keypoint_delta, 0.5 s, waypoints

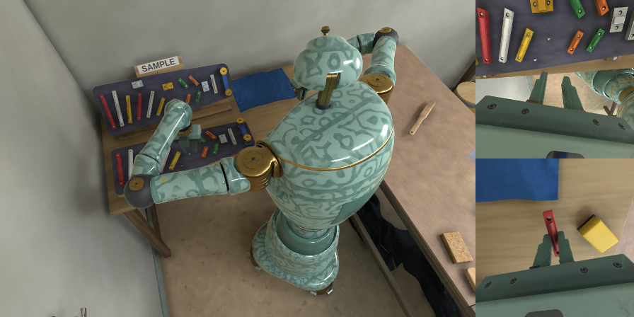R 245 1054 1017, -1 100 1, 90 0 44, 13. L -227 948 662, 0 100 0, 100 0 0, 27. Base. Camera 1120, -4 84 54, 100 5 0

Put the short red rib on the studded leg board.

R473424494514500504488500495 L500500500 B500500500
